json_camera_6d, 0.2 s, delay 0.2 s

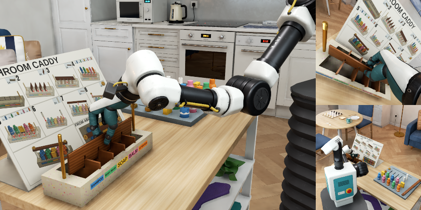R -136 86 822, -5 93 35, -86 -22 45, 0, tips 14 39 124, 23 53 125, 7 54 125, -10 43 56, -22 42 51. Base. Camera 429, -1 -95 -32
{"arm": {"position": [-0.136, 0.086, 0.822], "rotation": [-0.500, 0.282, -0.819, -0.865, -0.218, 0.452], "gripper": 0.000, "thumb": [0.014, 0.039, 0.124], "index": [0.023, 0.053, 0.125], "middle": [0.007, 0.054, 0.125], "ring": [-0.010, 0.043, 0.056], "little": [-0.022, 0.042, 0.051]}, "base": [0.000, 0.000, 0.000]}

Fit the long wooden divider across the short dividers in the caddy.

{"arm": {"position": [-0.140, 0.090, 0.824], "rotation": [-0.497, 0.277, -0.823, -0.866, -0.216, 0.451], "gripper": 0.000, "thumb": [0.017, 0.057, 0.116], "index": [0.021, 0.042, 0.121], "middle": [0.006, 0.046, 0.121], "ring": [-0.010, 0.043, 0.056], "little": [-0.022, 0.042, 0.051]}, "base": [0.000, 0.000, 0.000]}
